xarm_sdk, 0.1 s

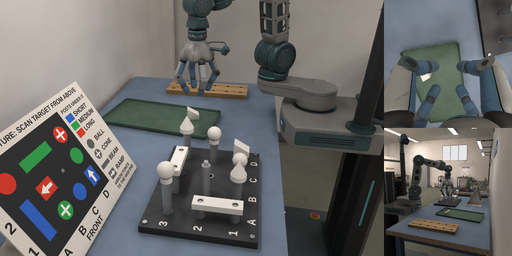R 470 159 173, 0 0 -100, 89 46 0, 52, tips 0 -36 158, 36 0 157, 0 36 157, -35 0 157. Base. Camera 296 1174 571, 16 -87 -47, -98 -18 0
arm.set_servo_cartesian([470.2, 158.7, 173.0, -179.9, -0.3, 117.3])
arm.set_gripper_position(278)
arm.move_thumb(0.0, -35.8, 157.5)
arm.move_index(35.6, 0.0, 157.2)
arm.move_middle(0.0, 35.7, 157.3)
arm.move_ring(-35.2, 0.0, 157.4)
base.move(0.0, 0.0, 0.0)

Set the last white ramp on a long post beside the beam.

arm.set_servo_cartesian([486.5, 105.4, 150.9, -179.8, -0.4, 107.4])
arm.set_gripper_position(277)
arm.move_thumb(0.0, -36.5, 156.8)
arm.move_index(36.3, 0.0, 157.0)
arm.move_middle(0.0, 36.4, 157.2)
arm.move_ring(-35.3, 0.0, 157.3)
base.move(0.1, 0.0, 0.0)
